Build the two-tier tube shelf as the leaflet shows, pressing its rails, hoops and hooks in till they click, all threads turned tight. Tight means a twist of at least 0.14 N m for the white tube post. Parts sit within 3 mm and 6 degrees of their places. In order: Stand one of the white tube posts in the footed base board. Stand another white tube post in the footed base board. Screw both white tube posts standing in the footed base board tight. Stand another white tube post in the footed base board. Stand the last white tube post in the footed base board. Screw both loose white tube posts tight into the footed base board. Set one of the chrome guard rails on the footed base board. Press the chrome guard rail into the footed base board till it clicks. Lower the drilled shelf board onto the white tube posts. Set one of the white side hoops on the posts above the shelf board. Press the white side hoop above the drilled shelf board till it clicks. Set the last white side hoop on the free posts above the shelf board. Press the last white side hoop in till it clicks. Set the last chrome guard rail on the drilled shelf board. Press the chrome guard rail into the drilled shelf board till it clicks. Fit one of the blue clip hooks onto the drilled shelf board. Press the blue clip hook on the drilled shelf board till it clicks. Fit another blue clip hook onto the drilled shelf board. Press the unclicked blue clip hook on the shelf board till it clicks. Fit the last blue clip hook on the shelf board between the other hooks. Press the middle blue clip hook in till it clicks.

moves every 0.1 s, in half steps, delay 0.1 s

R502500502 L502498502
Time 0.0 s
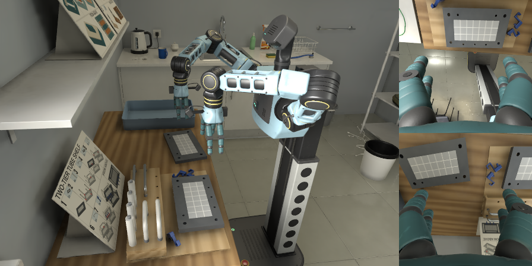C529 R482639554500600500519500402112t519434631i519566631m481566631r481434631e517573622 L514623464500600500481500598112t519566631i519434631m481434631r481566631e584564433

Le491516487
Le483542470
R502498500 Le476564458
Le472576455
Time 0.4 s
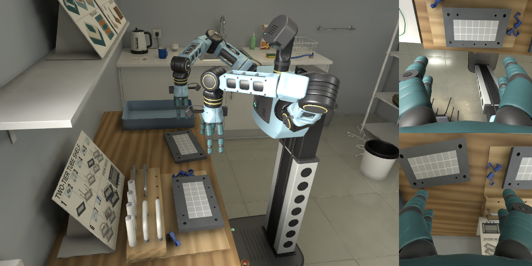C529 R482639555500600500519500402112t519434631i519566631m481566631r481434631e517573622 L514623464500600500482500598112t519566631i519434631m481434631r481566631e582569429

Le469576461
Le469574467
Le470570473
Le470568479
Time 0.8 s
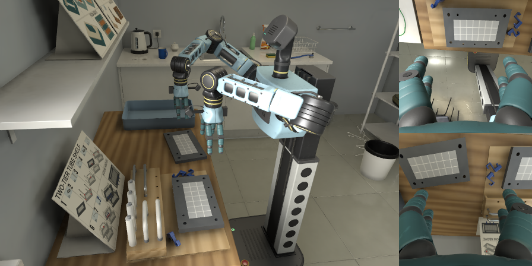C529 R482639554500600500519500402112t519434631i519566631m481566631r481434631e517573622 L514623464500600500482500598112t519566631i519434631m481434631r481566631e577581423

Le471562485
Le471560489
L502500500e475554492
Le480536496
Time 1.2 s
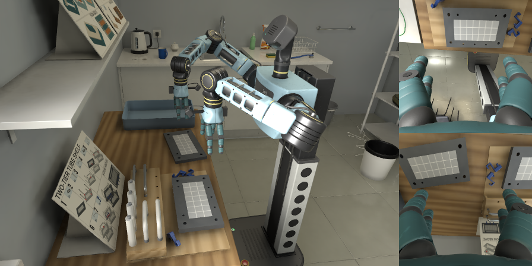C529 R482639554500600500519500402112t519434631i519566631m481566631r481434631e517573622 L514623464500600500481500598112t519566631i519434631m481434631r481566631e573591421

hold
hold
hold
hold
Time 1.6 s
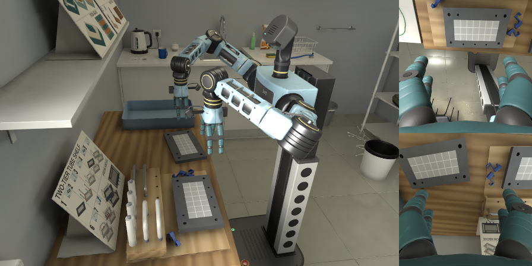C529 R482639554500600500519500402112t519434631i519566631m481566631r481434631e517573622 L514624464500600500481500598112t519566631i519434631m481434631r481566631e572593421

hold
L502500500
L504502496
L507506493498498500500
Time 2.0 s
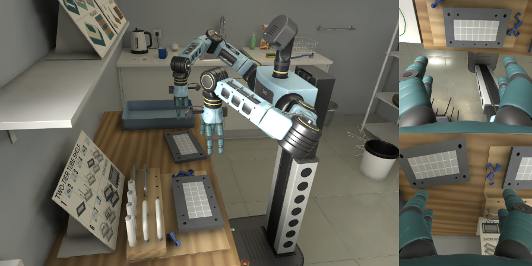C529 R482639554500600500519500402112t519434631i519566631m481566631r481434631e517573622 L514624464500600500481500598112t519566631i519434631m481434631r481566631e572593421

L509510485e514494497
L512514479496496498500e522488496
L515518471498494496500e529488495
L517522465498494496500e531490495
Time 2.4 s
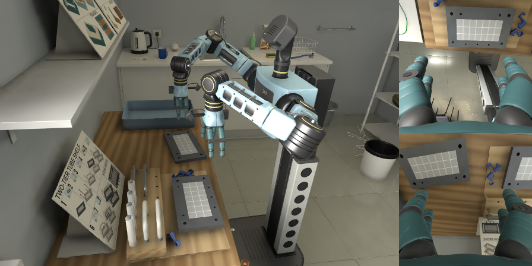C529 R482639554500600500519500402112t519434631i519566631m481566631r481434631e517573622 L515626460501600499480502598112t519566631i519434631m481434631r481566631e576592420

L522528462500492496500e539490494
L526532458500492496500e543496492
L530540459505492494500e549500491
L534546459509492495500e551508491
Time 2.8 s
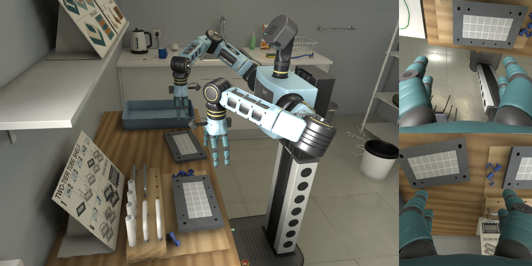C529 R482639554500600500519500402112t519434631i519566631m481566631r481434631e517573622 L519631453504600500475501597112t519566631i519434631m481434631r481566631e583591418

L536552463513490495500e555512491
L538554463514482495500e555522491
L538550457514462495500e557532491
L533540449513434495500e557546491
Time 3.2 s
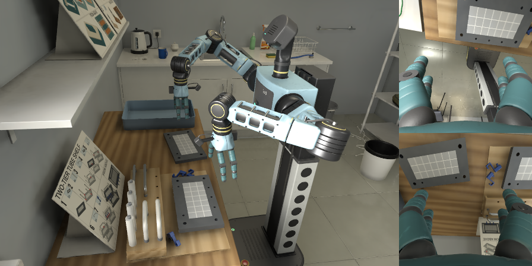C529 R482639554500600500519500402112t519434631i519566631m481566631r481434631e517573622 L524640447506599508466495594112t519566631i519434631m481434631r481566631e593595417

L527534444513410491500e545554494
L521532450511396487500e532562497
L511534463514394483500e520566498
L502538482514396479500e508544499
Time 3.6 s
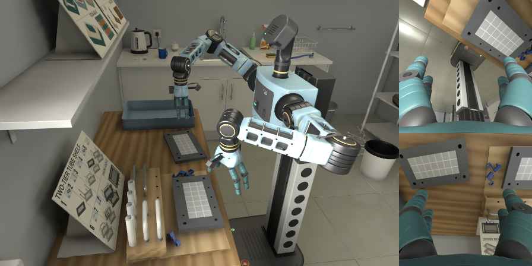C529 R482639554500600500519500402112t519434631i519566631m481566631r481434631e517573622 L528646438504598519423491563112t519566631i519434631m481434631r481566631e600606416

Re500502500 L490540501514404475500e484568501
L480540518511412471500e464572503
L466536537509420469500e441576505
L450534558505426466500e419564508
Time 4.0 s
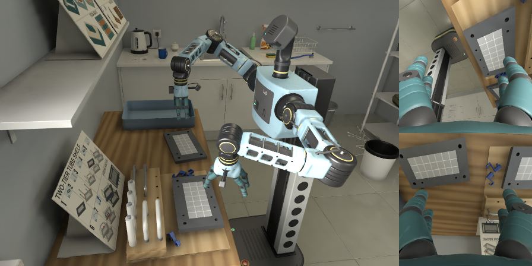C529 R482639554500600500519500402112t519434631i519566631m481566631r481434631e517573622 L526651438505596529402499521112t519566631i519434631m481434631r481566631e599613416

L430528578505438470500e404550513
L410522604508448477500e386540521
L396514629508458481500e368528532
L390502642505466484500e360508541
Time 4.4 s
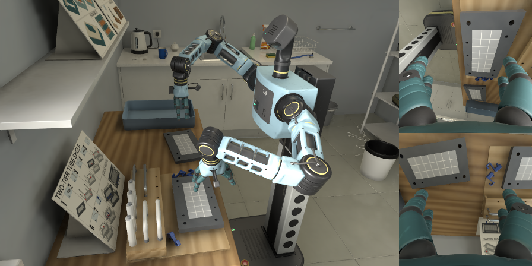C529 R482639554500600500519500402112t519434631i519566631m481566631r481434631e517573622 L512657454511593536403518483112t519566631i519434631m481434631r481566631e579624419

L394492647497470486500e361486549
L403484640487472489500e366460556
L416480627479472492500e380444559
L428476610472474497500e396432561
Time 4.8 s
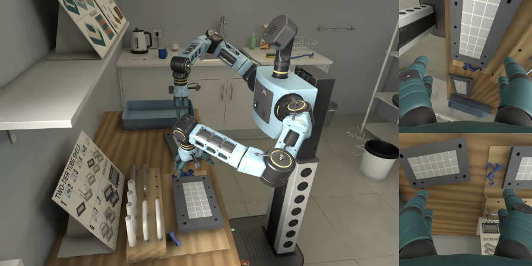C529 R482639554500600500519500402112t519434631i519566631m481566631r481434631e517573622 L495655477513593534409525467112t519566631i519434631m481434631r481566631e557620427

L437476591470474501500e410424562
Re496504498 L445474571467474505500e428424560
L453476554467474507500e442426557
L458476538469474509500e455432552
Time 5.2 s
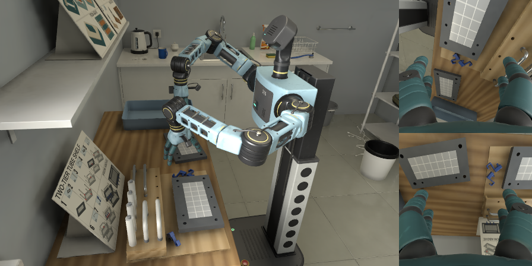C529 R482639554500600500519500402112t519434631i519566631m481566631r481434631e517573622 L485652489509598518415517450112t519566631i519434631m481434631r481566631e544608437

L465478527471476511500e465438547
L470478517475480512500e476446540
L477482510481486510500e483458533
L486484505487490507500e490468523
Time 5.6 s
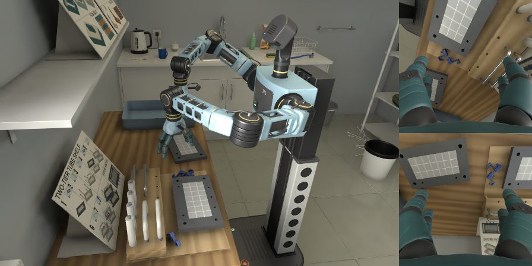C529 R482639555500600500519500402112t519434631i519566631m481566631r481434631e517573622 L479648493502600503421504439112t519566631i519434631m481434631r481566631e539598444

L492490501493494505500
hold
hold
hold
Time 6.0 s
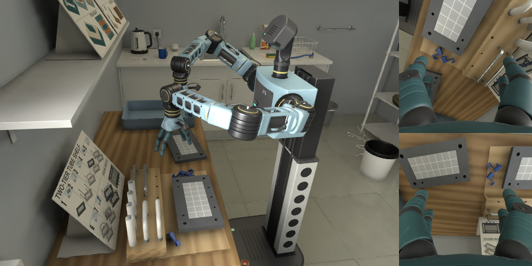C529 R482639554500600500519500402112t519434631i519566631m481566631r481434631e517573622 L478647493500600500423500437112t519566631i519434631m481434631r481566631e539596445

hold
hold
L504500500
L506498501
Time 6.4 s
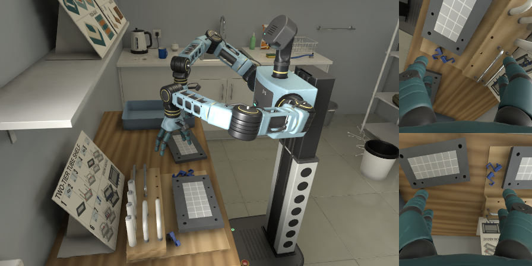C529 R482639554500600500519500402112t519434631i519566631m481566631r481434631e517573622 L478647493500600500423500437112t519566631i519434631m481434631r481566631e539596445

hold
hold
hold
hold
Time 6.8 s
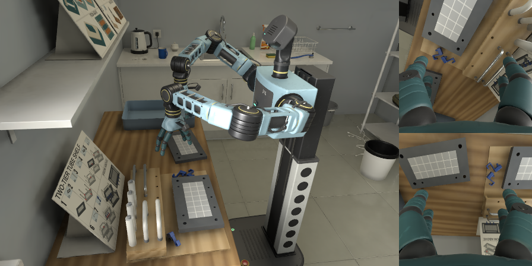C529 R482639554500600500519500402112t519434631i519566631m481566631r481434631e517573622 L478647493500600500423500437112t519566631i519434631m481434631r481566631e539596445

R492506495500470500500t500511500i500490500m500490500r500510500 L487514511t500489500i500511500m500511500r500489500
R483514488500438500500t500512500i500488500m500488500r500512500 L472528521t500488500i500512500m500512500r500488500
R470524479500402500500t500511500i500489500m500489500r500511500 L461538531498500500500t500489500i500511500m500511500r500489500
R462532474500378500500t500510499i500490499m500490499r500510499 L459536530t500489500i500511500m500511500r500489500
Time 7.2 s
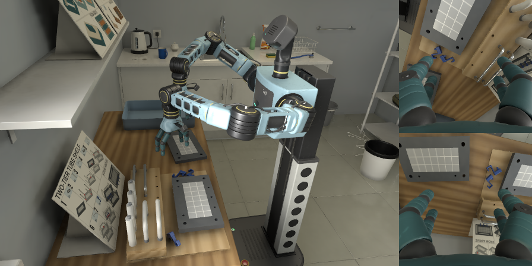C529 R480640553500600500537500407096t519445631i519556632m481556632r481444632e516574621 L476650494500600500423500437096t519556631i519444631m481444631r481556631e537596447

R458536472500366500500t500511500i500490500m500490500r500510500e469538465 L472524521t500489500i500511500m500511500r500489500
R458534472500358502500t500511500i500489500m500489500r500511500e471538463 Lt500489500i500511500m500511500r500489500
R461534470498358502500t500512500i500489500m500489500r500511500e473540461 Lt500489500i500511500m500511500r500489500
R461534468498356502500t500511500i500489500m500489500r500511500e474544459 Lt500489500i500511500m500511500r500489500
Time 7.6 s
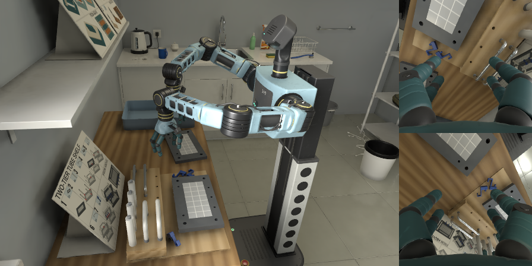C529 R472646548501600500594499467067t519460631i519543631m481543631r481457631e510582614 L471654498500600499423500437067t519541631i519457632m481457632r481543632e533599453

R459534470498358502500t500512500i500489500m500489500r500511500e476544458 Lt500489500i500511500m500511500r500489500
R458534472500362502500t500512500i500489500m500489500r500511500 Lt500488500i500511500m500511500r500489500
R464530477500380502500t500512500i500488500m500488500r500512500 L502500500t500488500i500512500m500512500r500488500
R472522481500404502500i500488500m500488500r500512500 Lt500489499i500512499m500512499r500488499
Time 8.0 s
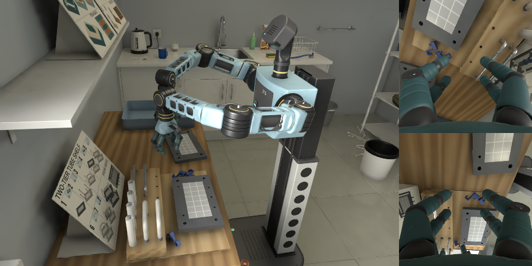C529 R465652543501600500591499542040t519474631i519530632m481530632r481470632e506589608 L471654498500600499423500437040t519526632i519470632m481470632r481530632e533599453

R483514488500440502500t500506500i500489500m500489500r500511500 Lt500494499i500508499m500508499r500492499
Ri500494500m500494500r500506500 Lt500497500i500506500m500506500r500494500
Rt500503499i500496499m500496499r500504499 Li500501500m500501500r500499500
Rt500508497i500489496m500489496r500511496 Lt500494498i500509497m500509497r500491497
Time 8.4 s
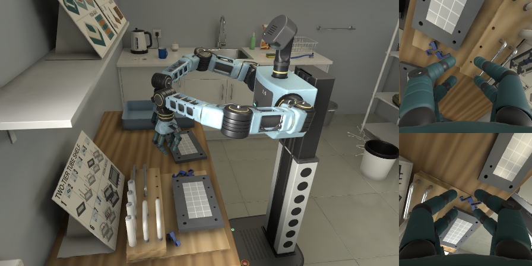C529 R463654542500600500576500564024t519480631i519521631m481521631r481479631e505591605 L471654498500600500423500437025t519520631i519478631m481478631r481522631e533599453

Rt500501500i500498500m500498500r500502500 Lt500499500i500501500m500501500r500499500
Rt500498501 Lt500495499i500508498m500508498r500492498
Lt500502501i500499501m500499501r500501501
R504498500
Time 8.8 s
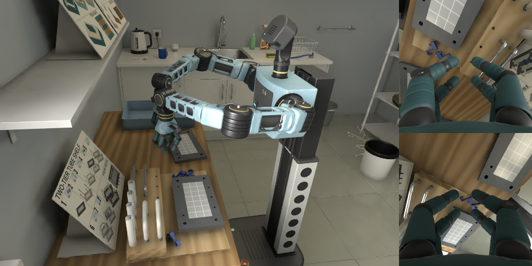C529 R462654542500600500577500564020t519481631i519518631m481518631r481482631e505591605 L471654498500600500423500437016t519516630i519484630m481484630r481516630e533599453

R506496501
Ri500501500m500501500r500499500
hold
hold
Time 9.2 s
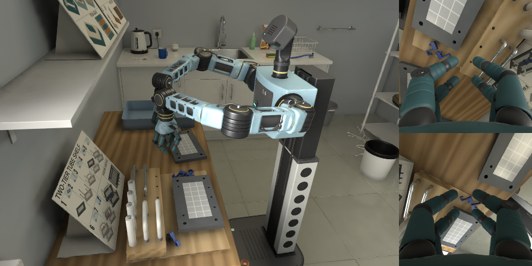C529 R463654542500600500577500564022t519481631i519519631m481519631r481481631e506591605 L471654498500600500423500437021t519519631i519481631m481481631r481519631e533599453

hold
B501502500
B504509500
B509519499
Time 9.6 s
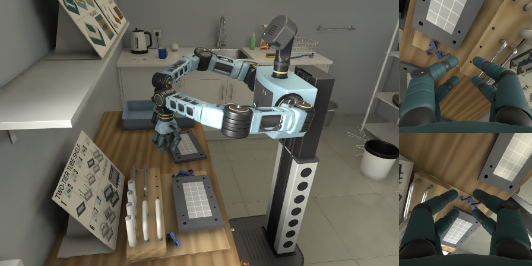C529 R463653541500600500577500564022t519481631i519519631m481519631r481481631e505591604 L471654497500600499423499437021t519519631i519481631m481481631r481519631e533599452

B514530499
B519539499
R501500492 B522547499
B526554498
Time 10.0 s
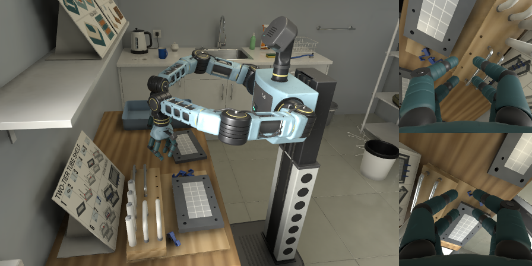C529 R458654525500600500577500564022t519481631i519519631m481519631r481481631e501591588 L466654481500600499422500437021t519519631i519481631m481481631r481519631e529599436

B528559498
B530562498
B530564499
B530564498
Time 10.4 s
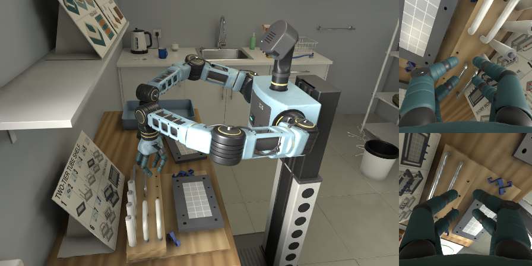C529 R451654499500600500577500564022t519481631i519519631m481519631r481481631e494591563 L459654455500600499422500437021t519519631i519481631m481481631r481519631e521599410

B529562498
B528558498
B525553499
B522546499
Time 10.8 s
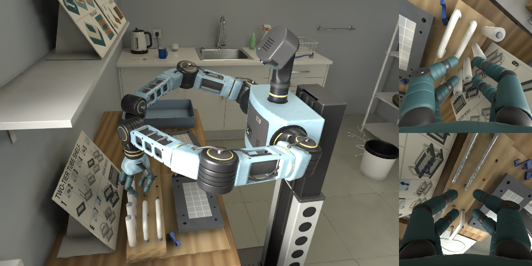C529 R444654474500600501577500563022t519481631i519519631m481519631r481481631e488591537 L452654429500600500422500438021t519519631i519481631m481481631r481519631e514599384

B518538499
B514529499
B509519499
B504509500
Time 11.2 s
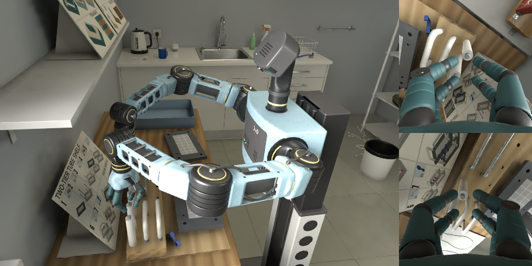C529 R440654460500600501578500563022t519481631i519519631m481519631r481481631e484591524 L448654416500600500422500438021t519519631i519481631m481481631r481519631e510599371

hold
hold
hold
hold
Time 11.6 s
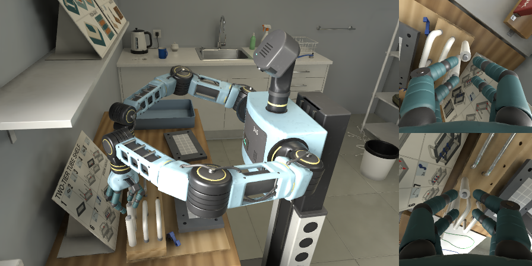C529 R441653461500600500578500563022t519481631i519519631m481519631r481481631e484591523 L448654416500600499422499438021t519519631i519481631m481481631r481519631e510599370

hold
R502520496 L504520494
R504542496 L506542494
R504562494 L509562493
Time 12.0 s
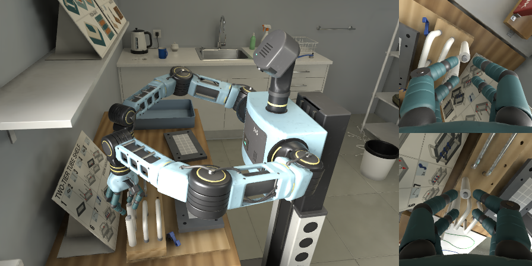C529 R440656460500600500578500563022t519481631i519519631m481519631r481481631e484592523 L448656415500600500422500438021t519519631i519481631m481481631r481519631e510600370

R505570492t500505500i500495500m500495500r500505500 L507570492t500495500i500504500m500504500r500496500
R502566494 L506568494
R502560498t500505500i500495500m500495500r500505500 L504560496t500495500i500504500m500504500r500496500
R502540500t500505500i500494500m500494500r500506500 L504540500t500495500i500504500m500504500r500496500
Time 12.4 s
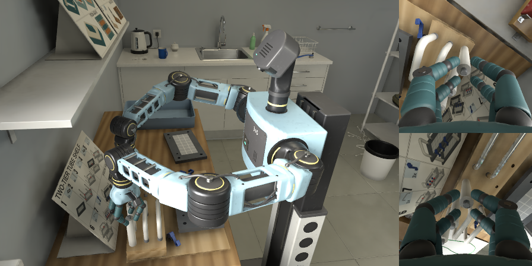C529 R441667459500600500578500563013t519486631i519515631m481515631r481485631e483597521 L449668414500600500422500438013t519514631i519485631m481485631r481515631e510605368

Rt500505500i500495500m500495500r500505500 Lt500495500i500504500m500504500r500496500
Rt500505500i500494500m500494500r500506500 Lt500495500i500504500m500504500r500496500
Rt500505500i500494500m500494500r500506500 Lt500495500i500504500m500504500r500496500
Rt500505500i500494500m500494500r500506500 Lt500495500i500504500m500504500r500496500
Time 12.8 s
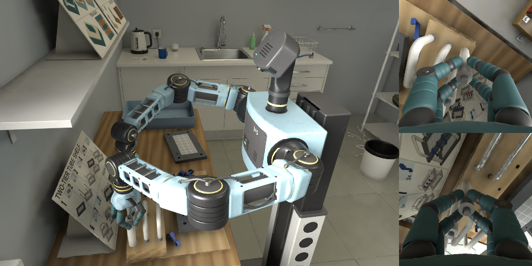C529 R441670459500600500578500563000t519492631i519508631m481508631r481492631e482598521 L449670414500600500422500438002t519508631i519489631m481489631r481511631e510606368

Rt500504498i500494497m500494497r500506497 Li500504500m500504500r500496500
Rt500515492i500477487m500477487r500523487 Li500504500m500504500r500496500
Rt500525484i500464473m500464473r500536473 Li500505500m500505500r500496500
Rt500529481i500460466m500460466r500540466 Lt500493497i500509496m500509496r500492496
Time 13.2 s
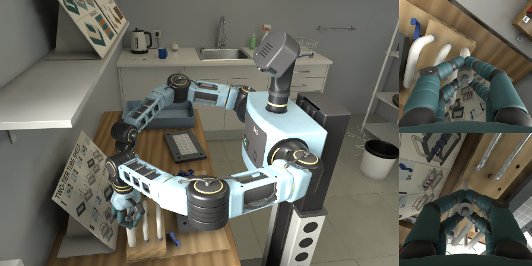C529 R440670459500600500578500563000t519495630i519505631m481505630r481495630e482598521 L449670414500600500422500438000t519506632i519492632m481493631r481507631e510606368

Rt500528481 Lt500484491i500523487m500522487r500478487
R504484500t500527481 L504486500t500477486i500532478m500531479r500469479
R504460500 L504464500i500531479m500529480r500471480
R502430506500490500500 L502430500t500479487i500530479
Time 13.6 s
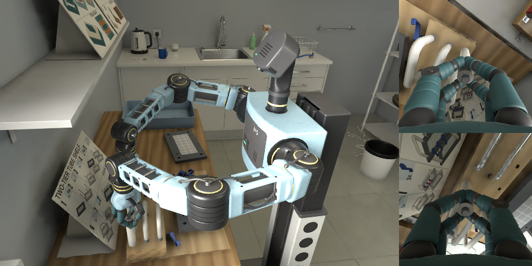C529 R441668459500600500578500563000t519496630i519505631m481505630r481495630e483597522 L449669414500600500422500438000t519503630i519494631m481495630r481505630e510605368

R499402518500472500500 L502396500
R495402536500440500500 L504366506500496500500t500478486i500532477m500530478r500470478
R490422555500406500500 L507350515500490500500t500476484i500535473m500534474r500467475
R484454571500380500500 L515360543500470498500t500474481i500538468m500537469r500464470
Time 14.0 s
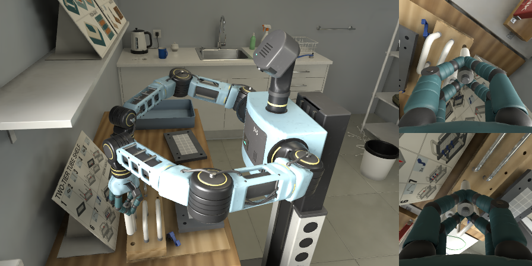C529 R440654463500600500558500582000t519496630i519505631m481505630r481495630e484592526 L449650415500600500423500436000t519503630i519494631m481495630r481505630e510597369

R480476581502366500500e508502549 L526388580500440498500t499473480i500539466m500538467r500463468
R480486583502360498500e510506549 L535428617500410500500
R479490585502358500500e510506547 L543462642500390500500
R482490583500358500500 L545490646500386500500
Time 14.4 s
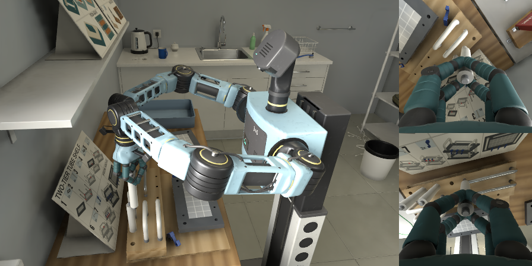C529 R436650476500600500485500599000t519496630i519505631m481505630r481495630e486592535 L453635431500600499455499411000t519503630i519494631m481495630r481505630e508589378

R482490583500358500500 L543508638500392500500
R482488581500358500500 L536524607502416500500
R482488581502358500500 L523538564502448500500
R482488579502358500500 L512540527
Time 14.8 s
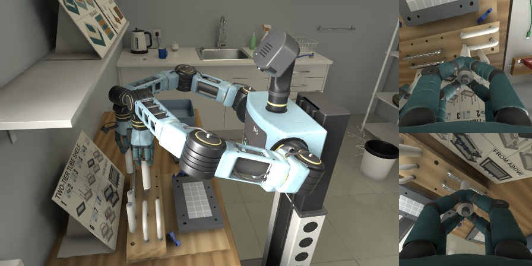C529 R433649488500600500425500566000t519496630i519505631m481505630r481495630e488594541 L459637449500600499502499400000t519503630i519494631m481495630r481505630e506588388

R482488577502360500500 L506528504502492500500
R483488569502372500500e512504525
R487490559502394500500e509502519
R493492542502424500500e505500510
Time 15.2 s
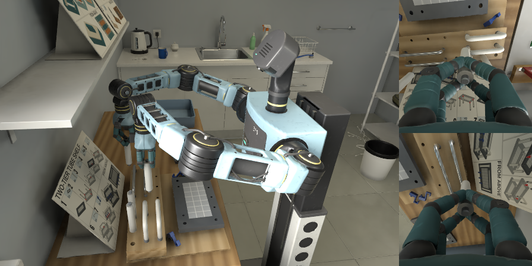C529 R429647502500600500401500489000t519496630i519505631m481505630r481495630e491596549 L459641451500600500509500400000t519503630i519494631m481495630r481505630e505590389

R498496522502456500500e500502502
Re498502498
R502498500
R502496498500500500500
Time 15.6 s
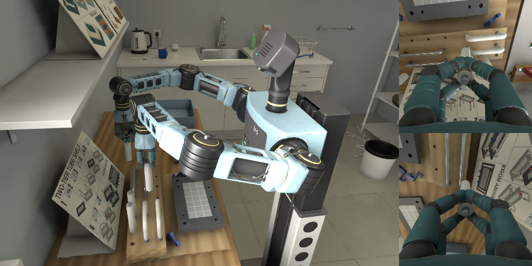C529 R428647505500600501405500470000t519496630i519505631m481505630r481495630e491596550 L459641451500600500509500400000t519503630i519494631m481495630r481505630e505590389

hold
hold
hold
hold
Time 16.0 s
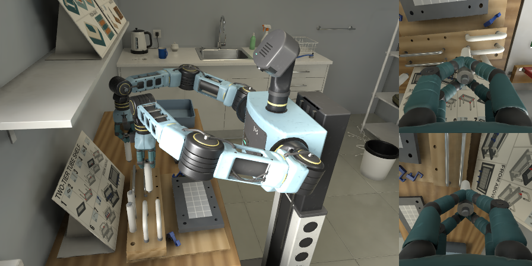C529 R428647505500600500404500471000t519496630i519505631m481505630r481495630e491596550 L459641451500600500508500400000t519503630i519494631m481495630r481505630e505590389

R504498496
hold
R504498496
hold
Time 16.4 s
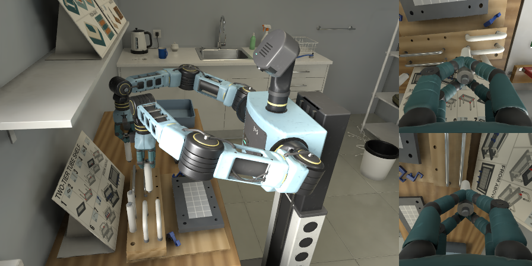C529 R428647505500600500404500471000t519496630i519505631m481505630r481495630e491596550 L459641451500600500508500400000t519503630i519494631m481495630r481505630e505590389

hold
B499498499
B497491497
B494481493
